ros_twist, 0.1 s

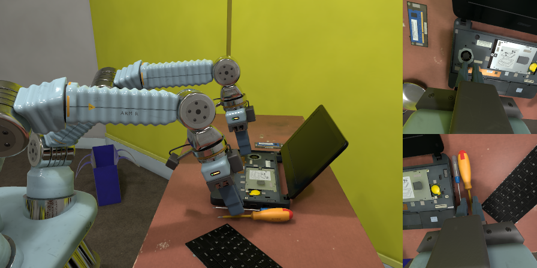R 666 -121 33, 38 2 -93, 4 -100 0, 15. L 687 135 47, 25 -1 -97, -3 -100 0, 13. Camera 666 -682 415, -11 92 -37, 99 12 -1

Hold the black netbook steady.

right_twist: {linear: {x: -0.053, y: 0.045, z: 0.098}, angular: {x: 0.09, y: -0.18, z: 0.60}}
right_gripper: {position: 0.015}
left_twist: {linear: {x: 0.000, y: 0.000, z: 0.000}, angular: {x: 0.00, y: 0.00, z: 0.00}}
left_gripper: {position: 0.013}
